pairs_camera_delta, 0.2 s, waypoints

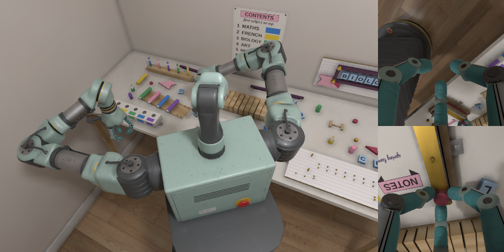R 95 -57 1235, 11 63 77, -34 -71 62, 20, tips 0 -18 147, 16 10 147, -15 9 147. L -280 30 1028, 11 63 77, -68 -52 52, 29, tips 0 23 147, 19 -11 147, -20 -11 147. Base. Camera 996, -10 -63 -77

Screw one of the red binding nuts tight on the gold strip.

R: position x=+0 y=+0 z=+0 grip=-16 thumb thumb_x=+0 thumb_y=+6 thumb_z=-2 index index_x=-6 index_y=-4 index_z=-3 middle middle_x=+6 middle_y=-3 middle_z=-3 | L: position x=+0 y=+0 z=+0 rotation rx=-0.1 ry=+0.0 rz=+0.0 grip=+1 thumb thumb_x=+0 thumb_y=+0 thumb_z=+0 index index_x=+0 index_y=+0 index_z=+0 middle middle_x=+0 middle_y=+0 middle_z=+0 | base forward=+0 left=+0 turn_left=+0.0
